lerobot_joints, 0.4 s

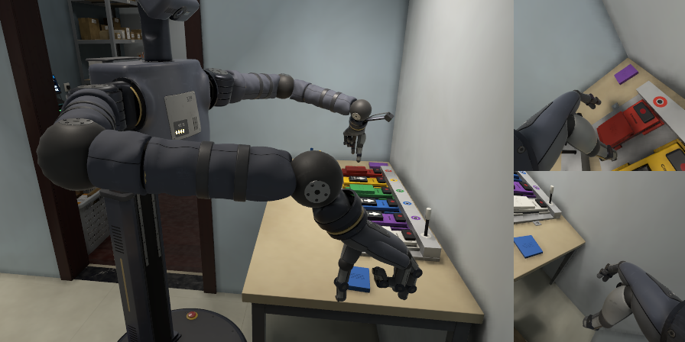R joints 90 47 -96 74 98 -48 -11, 671 -261 983, 0 -1 -100, 82 57 0, 79, tips 15 0 125, 24 93 126, 6 94 126, -10 40 66, -21 39 60. L joints 74 76 -86 83 55 -96 119, 449 625 921, 0 0 -100, 34 -94 0, 91, tips 15 6 124, 24 -100 126, 6 -99 125, -10 -41 60, -22 -40 54. Torso joints 706. Base. Camera 730 -745 1346, -44 83 -34, 89 46 -1
{"right_j1.pos": 90.4, "right_j2.pos": 47.1, "right_j3.pos": -95.9, "right_j4.pos": 74.1, "right_j5.pos": 98.0, "right_j6.pos": -48.2, "right_j7.pos": -10.8, "right_grip.pos": 82, "right_thumb_x.pos": 15.1, "right_thumb_y.pos": -0.3, "right_thumb_z.pos": 124.6, "right_index_x.pos": 23.8, "right_index_y.pos": 93.3, "right_index_z.pos": 125.7, "right_middle_x.pos": 6.4, "right_middle_y.pos": 94.2, "right_middle_z.pos": 125.6, "right_ring_x.pos": -9.9, "right_ring_y.pos": 40.0, "right_ring_z.pos": 66.2, "right_little_x.pos": -21.4, "right_little_y.pos": 38.7, "right_little_z.pos": 59.8, "left_j1.pos": 73.9, "left_j2.pos": 75.9, "left_j3.pos": -85.8, "left_j4.pos": 83.2, "left_j5.pos": 54.8, "left_j6.pos": -95.8, "left_j7.pos": 118.8, "left_grip.pos": 94, "left_thumb_x.pos": 15.3, "left_thumb_y.pos": 5.9, "left_thumb_z.pos": 124.3, "left_index_x.pos": 24.4, "left_index_y.pos": -100.3, "left_index_z.pos": 125.8, "left_middle_x.pos": 6.1, "left_middle_y.pos": -99.3, "left_middle_z.pos": 125.3, "left_ring_x.pos": -9.9, "left_ring_y.pos": -40.9, "left_ring_z.pos": 60.2, "left_little_x.pos": -21.9, "left_little_y.pos": -40.1, "left_little_z.pos": 54.0, "t1.pos": 705.8, "forward.pos": 0.0, "left.pos": 0.0, "turn_left.pos": 0.0}

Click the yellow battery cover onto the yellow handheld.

{"right_j1.pos": 90.5, "right_j2.pos": 47.3, "right_j3.pos": -96.0, "right_j4.pos": 74.4, "right_j5.pos": 97.8, "right_j6.pos": -48.2, "right_j7.pos": -10.5, "right_grip.pos": 83, "right_thumb_x.pos": 15.0, "right_thumb_y.pos": -0.3, "right_thumb_z.pos": 124.6, "right_index_x.pos": 23.8, "right_index_y.pos": 93.5, "right_index_z.pos": 125.7, "right_middle_x.pos": 6.3, "right_middle_y.pos": 94.5, "right_middle_z.pos": 125.5, "right_ring_x.pos": -9.9, "right_ring_y.pos": 40.1, "right_ring_z.pos": 66.1, "right_little_x.pos": -21.2, "right_little_y.pos": 38.7, "right_little_z.pos": 59.8, "left_j1.pos": 77.9, "left_j2.pos": 88.2, "left_j3.pos": -81.8, "left_j4.pos": 96.7, "left_j5.pos": 53.1, "left_j6.pos": -94.5, "left_j7.pos": 102.3, "left_grip.pos": 100, "left_thumb_x.pos": 15.1, "left_thumb_y.pos": 10.0, "left_thumb_z.pos": 124.0, "left_index_x.pos": 24.2, "left_index_y.pos": -103.2, "left_index_z.pos": 125.0, "left_middle_x.pos": 6.1, "left_middle_y.pos": -103.5, "left_middle_z.pos": 125.2, "left_ring_x.pos": -9.8, "left_ring_y.pos": -41.5, "left_ring_z.pos": 64.7, "left_little_x.pos": -20.9, "left_little_y.pos": -39.1, "left_little_z.pos": 59.7, "t1.pos": 705.8, "forward.pos": -0.1, "left.pos": 0.0, "turn_left.pos": 0.0}
